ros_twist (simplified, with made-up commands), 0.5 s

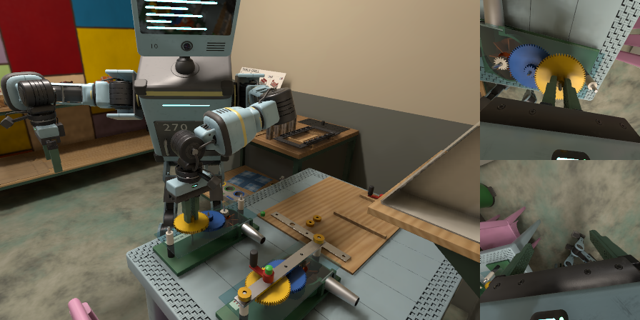R 393 -389 931, 1 0 -100, -81 -58 -1, 110. L 565 33 834, 0 0 -100, 61 -79 0, 14. Base. Camera 1263 96 1308, -91 9 -40, 9 100 2

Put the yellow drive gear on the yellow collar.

right_twist: {linear: {x: 0.000, y: 0.000, z: 0.000}, angular: {x: 0.00, y: 0.00, z: 0.00}}
right_gripper: {position: 0.110}
left_twist: {linear: {x: 0.000, y: 0.000, z: -0.020}, angular: {x: 0.00, y: 0.00, z: 0.00}}
left_gripper: {position: 0.008}
cmd_vel: {linear: {x: 0.000, y: 0.000}, angular: {z: 0.000}}
